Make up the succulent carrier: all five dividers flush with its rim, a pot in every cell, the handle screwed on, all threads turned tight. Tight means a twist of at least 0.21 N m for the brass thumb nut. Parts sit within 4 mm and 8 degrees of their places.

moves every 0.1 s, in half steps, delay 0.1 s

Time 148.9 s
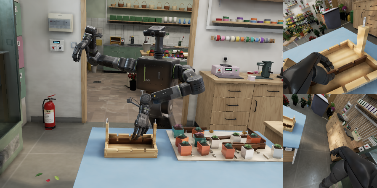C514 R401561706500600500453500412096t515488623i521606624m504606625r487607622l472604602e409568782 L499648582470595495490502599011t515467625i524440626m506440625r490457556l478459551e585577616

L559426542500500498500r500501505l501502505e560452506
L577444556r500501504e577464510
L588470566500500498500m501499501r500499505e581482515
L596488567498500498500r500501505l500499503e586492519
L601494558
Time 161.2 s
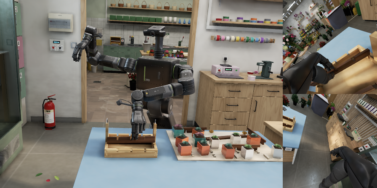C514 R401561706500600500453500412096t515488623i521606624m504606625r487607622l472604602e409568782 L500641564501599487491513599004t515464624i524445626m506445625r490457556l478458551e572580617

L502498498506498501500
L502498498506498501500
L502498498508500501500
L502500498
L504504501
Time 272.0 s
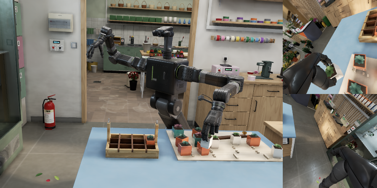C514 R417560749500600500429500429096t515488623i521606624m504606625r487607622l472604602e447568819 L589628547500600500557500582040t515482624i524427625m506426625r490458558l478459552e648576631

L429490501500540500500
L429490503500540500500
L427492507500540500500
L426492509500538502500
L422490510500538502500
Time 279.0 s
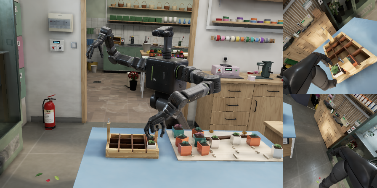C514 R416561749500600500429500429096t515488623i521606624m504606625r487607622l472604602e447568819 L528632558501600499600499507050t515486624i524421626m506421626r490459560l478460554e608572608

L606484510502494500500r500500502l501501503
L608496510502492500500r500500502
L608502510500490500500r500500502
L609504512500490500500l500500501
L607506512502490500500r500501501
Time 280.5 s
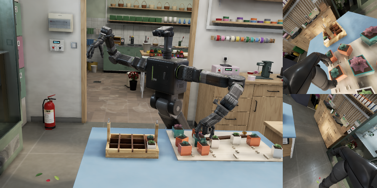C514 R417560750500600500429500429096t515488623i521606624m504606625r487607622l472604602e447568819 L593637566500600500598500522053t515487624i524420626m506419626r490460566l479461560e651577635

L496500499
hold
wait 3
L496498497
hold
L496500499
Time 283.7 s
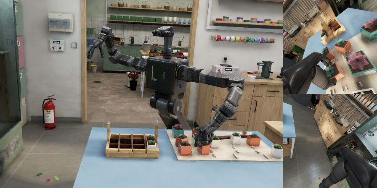C514 R417561749500600500429500429096t515488623i521606624m504606625r487607622l472604602e447568819 L592646566500600501597500523040t515482624i524427626m506427625r490460561l479460555e650576633

L473414488500496500500
L449412477500488500500r500499499l500499499
L422428468500478500500
L408452462500470500500
L406472460498464500500r500499499l500499499
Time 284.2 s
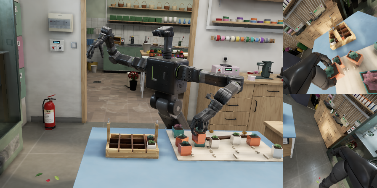C514 R417560750500600500429500429096t515488623i521606624m504606625r487607622l472604602e447568819 L581628560499600501594500534040t515482624i524427625m506427625r490459558l478459553e647575631

L412484462498460500500
L421492470500458500500
L430494479500460500500
L434494483500460500500
L437494488498458500500
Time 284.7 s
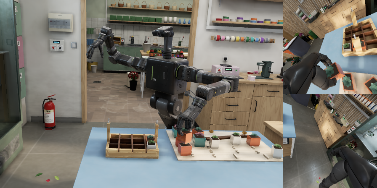C514 R417561749500600500429500429096t515488623i521606624m504606625r487607622l472604602e447568819 L561625552500600501577500563040t515482624i524427625m506427625r490459558l478458552e636574621

L439494490498458500500e459488474
L438496494500458500500e455484474
L438494494500460500500e449484471
L438496498500460500500
L437494502500458500500
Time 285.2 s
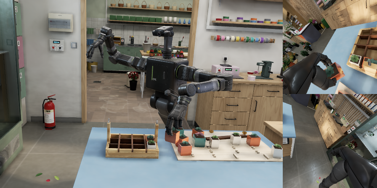C514 R417561749500600500429500429096t515488623i521606624m504606625r487607622l472604602e447568819 L545624549500600500550500586040t515482624i524427625m506427625r490459558l478458552e625571614

L432494507500458500500
L428494511500460500500
L417494515500460500500
L406496522500460500500e394484480
L400506525498462500500
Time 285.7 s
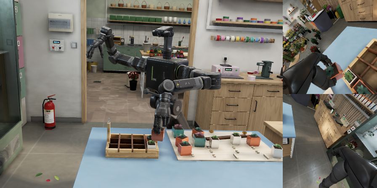C514 R417561749500600500429500429096t515488623i521606624m504606625r487607622l472604602e447568819 L526623551500600501516499599040t515482624i524427625m506427625r490459558l478458552e606568607

L396518527498466500500
L412536523500476500500
L448548515500488500500
L479546507
L498534502
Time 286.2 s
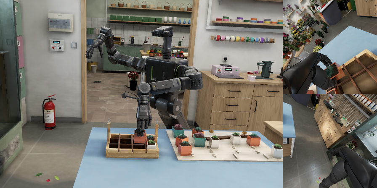C514 R416561749500600500429500429096t515488623i521606624m504606625r487607622l472604602e447568819 L505632556501600500495500600040t515482624i524427625m506427625r490459558l478458552e580570606

L502518498
hold
L502498502
L502496502
hold
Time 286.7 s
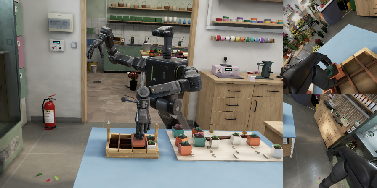C514 R416561749500600500429500429096t515488623i521606624m504606625r487607622l472604602e447568819 L505635556500600500495500600040t515482624i524427625m506427625r490459558l478458552e578572606

hold
hold
L504496501
L506496501
L506496501
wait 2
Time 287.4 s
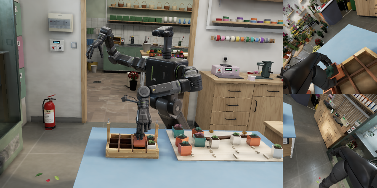C514 R416561749500600500429500429096t515488623i521606624m504606625r487607622l472604602e447568819 L506635556500600500495500600040t515482624i524427625m506427625r490459558l478458552e579572606

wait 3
L504500499
L504504499
L504506499e498498500
L502506500502498502500e498498500
L502506500
L502508500
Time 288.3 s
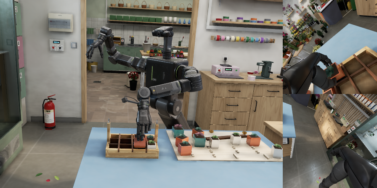C514 R416561749500600500429500429096t515488623i521606624m504606625r487607622l472604602e447568819 L506637556500600500495500600040t515482624i524427625m506427625r490459558l478458552e579572606

L502508498
L502510500
L502510500
L502510500t501492499r500499499
L502508500
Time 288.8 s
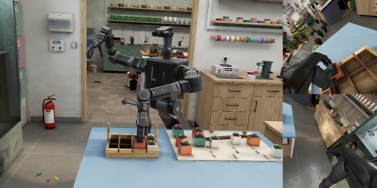C514 R416561749500600500429500429096t515488623i521606624m504606625r487607622l472604602e447568819 L506640556500600501494499600040t515482624i524427625m506427625r490459558l478458552e579574606

L502510500
L502510500
L502510500
L502508500
L502508500
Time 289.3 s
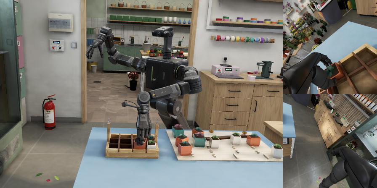C514 R416561749500600500429500429096t515488623i521606624m504606625r487607622l472604602e447568819 L506643556500600501494499600040t515482624i524427625m506427625r490458557l478458552e579575606

L502508500
L502510500
L502510500
L502510500
L502506500
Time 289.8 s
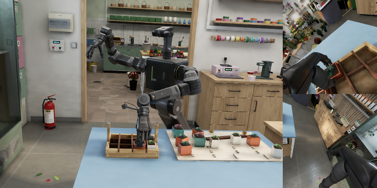C514 R416561749500600500429500429096t515488623i521606624m504606625r487607622l472604602e447568819 L506646556500600501494499600040t515482624i524427625m506427625r490458557l478458552e578577606

hold
hold
L502500500
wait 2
L502502500t500496500i500502500m500502500
Lt499500500i500500501m500500501
Lt500501500i500499500m500499500
L502498500t500502500i500498500m500498500
L502482498t500502500i500498499m500498499
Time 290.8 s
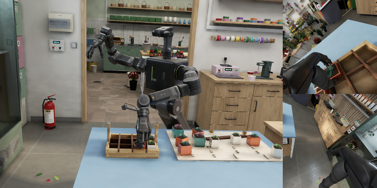C514 R416561750500600500429500429096t515488623i521606624m504606625r487607622l472604602e447568819 L506647556500600501494499600043t515484624i524426626m506426626r490458557l478458552e578577606

L506460497t500503500i500497500m500497500e510476499
L531440492t500502500i500497500m500496500r500500501l500500501
L561436484500502500500i500497500r500501502l500501502
L590452473500502498500t500501500i500496500m500496500l500502504
L603472471500502498500r500502506l500500503
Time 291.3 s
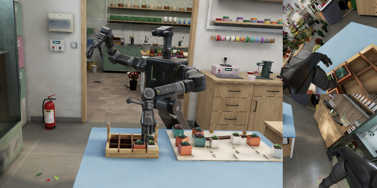C514 R416561750500600500429500429096t515488623i521606624m504606625r487607622l472604602e447568819 L514636554500600500495500600050t515486624i524422625m506421626r490458558l478459553e585572605

L613486468500502498500l501501504e596492506
L613492470500504498500l501501503e597494513
L612496478500504498500r500500502l501501503e591498516
L615498487501504496500r500500502
L614498493501504496500
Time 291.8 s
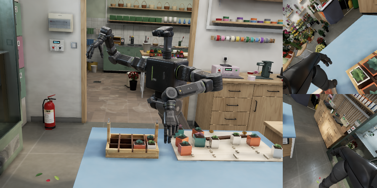C514 R416561749500600500429500429096t515488623i521606624m504606625r487607622l472604602e447568819 L542633548502600500498500600053t515487624i524419625m506419625r490460564l479461558e609571608

L616496495499504496500
L613496499499504496500r500500501
L615498503501504496500
L614498505501506496500
L614498507501506494500
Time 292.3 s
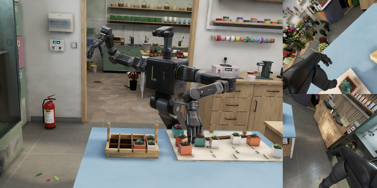C514 R417561749500600500429500429096t515488623i521606624m504606625r487607622l472604602e447568819 L572633548505600500502500600053t515487624i524419625m506419625r490460566l479460559e632573618

L612498509501506494500
L610498510501506494500
L612498511499506494500
L612496511499506494500
L611496513499506494500e550518565
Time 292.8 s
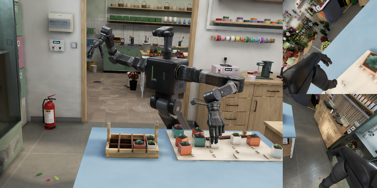C514 R417561750500600500429500429096t515488623i521606624m504606625r487607622l472604602e447568819 L601632551510599499507500600053t515487624i524419625m506419625r490460566l479460559e649576633

L611498515501506494500e546524566
L613498515501506494500e540518562
L611498513499506494500e535510559
L613498515499506494500e529510554
L611496515499506496500
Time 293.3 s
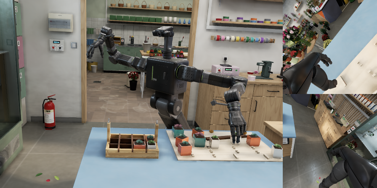C514 R417560750500600500429500429096t515488623i521606624m504606625r487607622l472604602e447568819 L631632555515599498513500599053t515487624i524419625m506419625r490460566l479460559e660580649

L611498515501504496500
L613498515499504496500
L613496515499504496500e513510536
L613496515499504496500e510516532
L609498514
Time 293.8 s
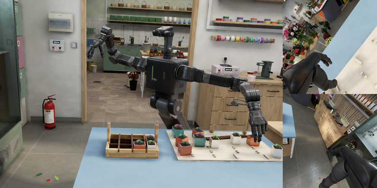C514 R417560750500600500429500429096t515488623i521606624m504606625r487607622l472604602e447568819 L660631560518598496517501599053t515487624i524419625m506419625r490460566l479460559e665582661

L609498514501502496500
L609500514
L601506513500504498500
L579518510
L550526506498502498500
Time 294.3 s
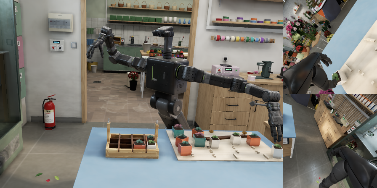C514 R417560750500600500429500429096t515488623i521606624m504606625r487607622l472604602e447568819 L688632564519598496519500598053t515487624i524419625m506419625r490460566l479460559e666585664

L522528503
L506520501
L498510500
hold
hold
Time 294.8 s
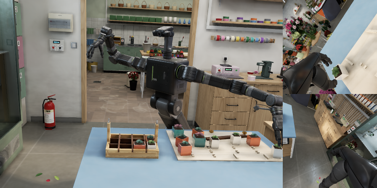C514 R417560749500600500429500429096t515488623i521606624m504606625r487607622l472604602e447568819 L692638565520598495520501598053t515487624i524419625m506419625r490460566l479460559e665587663

L498498500
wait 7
L494496499
hold
hold
L496498501
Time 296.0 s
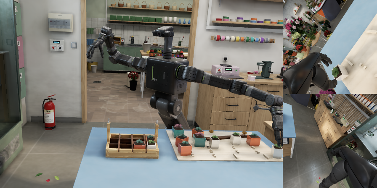C514 R417560750500600500429500429096t515488623i521606624m504606625r487607622l472604602e447568819 L692638565520598495520501598053t515487624i524419625m506419625r490460566l479460559e665587663

hold
L498498500
L498502500
L498518498502500498500
L498532498502502498500
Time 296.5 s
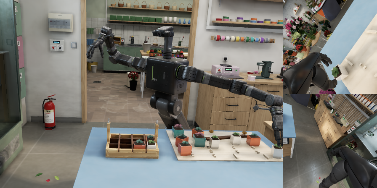C514 R417560750500600500429500429096t515488623i521606624m504606625r487607622l472604602e447568819 L692638565520598495520501598053t515487624i524419625m506419625r490460566l479460559e665587663

L497536496
L496534497t500496500i500504500m500504500
L498524500t500495500i500505500m500505500
L500514500t500495500i500505500m500505500
L498504500t500496500i500505500m500505500
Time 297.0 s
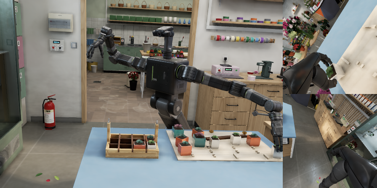C514 R417560749500600500429500429096t515488623i521606624m504606625r487607622l472604602e447568819 L692647565520598496520499598047t515484624i524422625m506422625r490460566l479460559e664590662

Lt500496500i500505500m500505500
Lt500501500i500505500m500505500
Lt500497499i500501499m500501499
Lt501492499i499502499m500502499r500500497l500500498
hold
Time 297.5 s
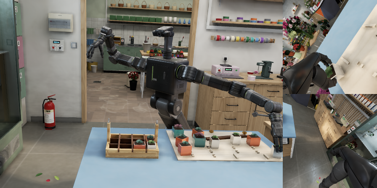C514 R417560749500600500429500429096t515488623i521606624m504606625r487607622l472604602e447568819 L692647564520598496520500598042t515484624i524427626m506427626r490460566l479460559e664591662

Lt501492499i499503500m500503499r500500497l501500497
Lt500493499i500504500r500500497
Lm500504499r500500497l501499498
L496482499r500500497l500500498
L496462499
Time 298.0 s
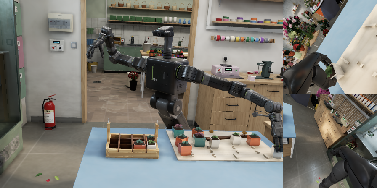C514 R417560749500600500429500429096t515488623i521606624m504606625r487607622l472604602e447568819 L692647565520598496520500598040t515481624i524426625m507426625r490460561l479460555e664591662

L482436502r500499498l500500498
L463416507500502500500
L434416512500506500500e512478528
L411432515500510500500r499499499l500499499
L393454516500514500500
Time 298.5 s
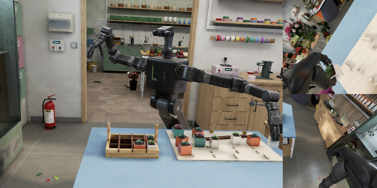C514 R417560750500600500429500429096t515488623i521606624m504606625r487607622l472604602e447568819 L683631566520598495523500597040t515481624i524426626m507426625r491459559l479460553e666585666

L385474519500516500500
L383486519500518500500r500499499
L383492519500520500500
L381494519502524500500e500502500
L383494519502526500500
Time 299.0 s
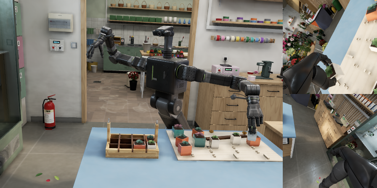C514 R417561750500600500429500429096t515488623i521606624m504606625r487607622l472604602e447568819 L654626570520598492538500593040t515481624i524426626m507426625r490458558l478459552e668582671

L381494519500528502500
L383496519500530502500
L383496519500534500500
L383496519502536500500e490500466
L383496519502538500500e487504460
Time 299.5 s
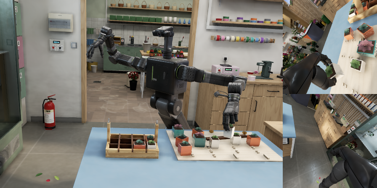C514 R417560750500600500429500429096t515488623i521606624m504606625r487607622l472604602e447568819 L624625574517598487561500579040t515481624i524426626m507426625r490458558l479459552e667581667

L383496517500540502500
L383494519500540502500
L383494519500538500500
L383496519500538500500
L385496517500536500500e468492437
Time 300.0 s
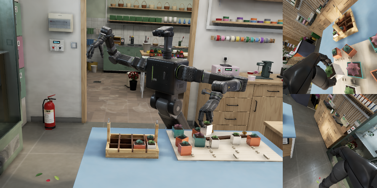C514 R417560750500600500429500429096t515488623i521606624m504606625r487607622l472604602e447568819 L594624578512598482584499554040t515481624i524426626m507426625r490458558l479459552e663580655

L383496519500534502500e460494432
L383494519500532502500
L385496519502530500500
L383496517500528500500
L385496517500524500500
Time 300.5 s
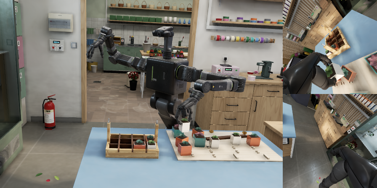C514 R417560750500600500429500429096t515488623i521606624m504606625r487607622l472604602e447568819 L564623583506598480596499527040t515481624i524426626m507426625r490458558l479459552e653577637

L383494519500522502500
L383496517500518502500
L383500517500516500500
L389512518500514500500e411482444
L393526518500514500500e410484450
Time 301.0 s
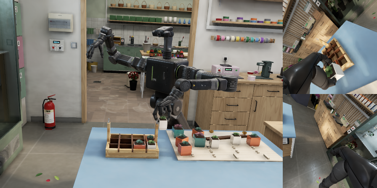C514 R417561750500600500429500429096t515488623i521606624m504606625r487607622l472604602e447568819 L534623587503598479599499510040t515481624i524426626m507426625r490458558l479459552e634573619

L420540514500510502500
L455550506
L484544502
L498532500
L502514500
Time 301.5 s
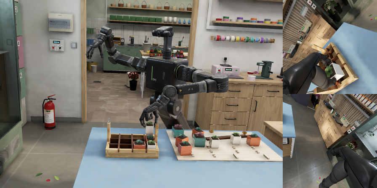C514 R416561749500600500429500429096t515488623i521606624m504606625r487607622l472604602e447568819 L519634589501598479600500505040t515481624i524426626m507426625r490458558l479459552e619573611

L502506500
L500500500
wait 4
L502498498
hold
L502498498
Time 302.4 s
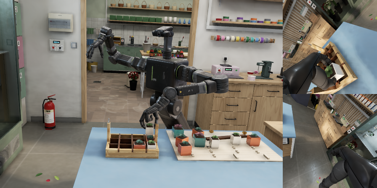C514 R416561750500600500429500429096t515488623i521606624m504606625r487607622l472604602e447568819 L520635589501598479600500505040t515481624i524426626m507426625r490458558l479459552e619573611

hold
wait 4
L502500500
L502504500
L502508500
L500508500
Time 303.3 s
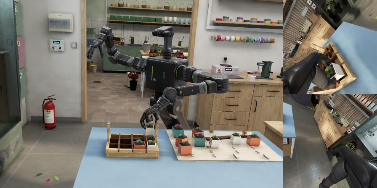C514 R416561750500600500429500429096t515488623i521606624m504606625r487607622l472604602e447568819 L520636589501598479600500505040t515481624i524426626m507426625r490458558l479459552e619573611

L500508502
L500508502
L502510500
L502512498
L500512498
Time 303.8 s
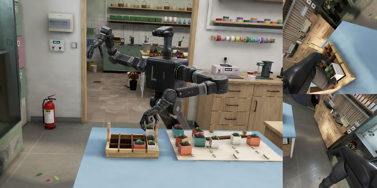C514 R416561750500600500429500429096t515488623i521606624m504606625r487607622l472604602e447568819 L520639589501598479600500505040t515481624i524426626m507426625r490458558l479459552e619574611

L500510500
L500510500
L500510500
L500510500
L502510500
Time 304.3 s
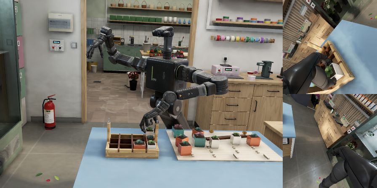C514 R416561750500600500429500429096t515488623i521606624m504606625r487607622l472604602e447568819 L520642589501598479600500505040t515481624i524426626m507426625r490458558l479459552e618575611

L502510500
L500510500
L500510500
L500510500
L500510500
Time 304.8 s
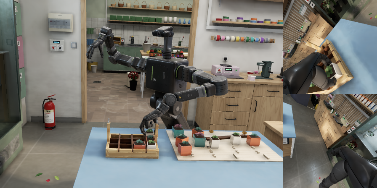C514 R416561750500600500429500429096t515488623i521606624m504606625r487607622l472604602e447568819 L520645589501598479600500505040t515481624i524426626m507426625r490458558l479459552e618576611

L500510500
L500508498
L500504498
hold
hold
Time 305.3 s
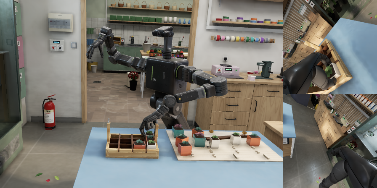C514 R416561750500600500429500429096t515488623i521606624m504606625r487607622l472604602e447568819 L520647589501598479600500505040t515481624i524426626m507426625r490458558l479459552e617577611

hold
hold
L502500500
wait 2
L500502500t500497500i500502500m500502500
Lt501500500i500499500m500500501
L500502500t500501500m500499500
L500500500t500501500i500498500m500498500
L500480500t500502500i500498500m500497499
L502456500t500503500i500497500m500497500
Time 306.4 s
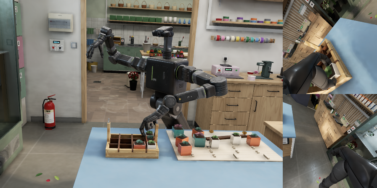C514 R416561750500600500429500429096t515488623i521606624m504606625r487607622l472604602e447568819 L520647589501598479600500505043t515483624i524425626m507425626r490458558l479459552e617577611

L508426501502496500500
L520412505502490500500i500497500m500498500r500500502l500500502e527470510
L535418509502480500500t500502500i500497500m500497500r500502503l501502503e538474517
L551444513504468499500r500502506l501503503
L555472511506462501500r500501505l500502503
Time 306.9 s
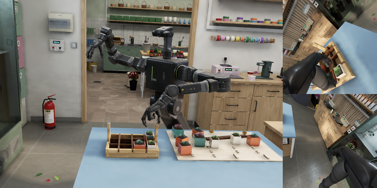C514 R416561750500600500429500429096t515488623i521606624m504606625r487607622l472604602e447568819 L524631590502598480599500512050t514486624i524421626m507421625r490459559l478459554e623572613

L554492505506460501500r500500504l500501503
L547500496504460501500r500500502
L542502489504460501500r500500502
L536504485504460501500l500500501
L533504482506462501500l500499501
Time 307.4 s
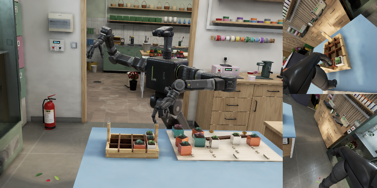C514 R417561750500600500429500429096t515488623i521606624m504606625r487607622l472604602e447568819 L537627591507599486589500545053t514487624i524420626m507419625r490460565l479462558e633573619

L529502480506462503500
L527502477504460503500l500499501
L525502477502460502500
L523502477502460502500
L521502475503460504500
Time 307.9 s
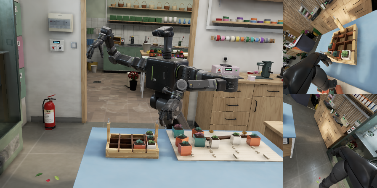C514 R417561750500600500429500429096t515488623i521606624m504606625r487607622l472604602e447568819 L545628587508599492568500573053t514487624i524420626m507419625r490460566l478461559e635574620

L521502475503460504500l501500500
L521502475502462502500
L521502475502462502500
L522502473501462504500
L522502471501460504500
